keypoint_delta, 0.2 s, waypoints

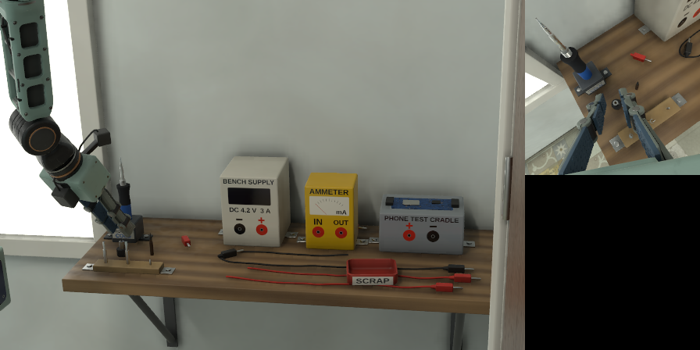R -292 599 1492, 32 80 50, 85 -1 -53, 27. Base. Camera 664, -1 33 95, 100 4 0

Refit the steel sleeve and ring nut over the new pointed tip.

R500514500505500497497500501 B500500500
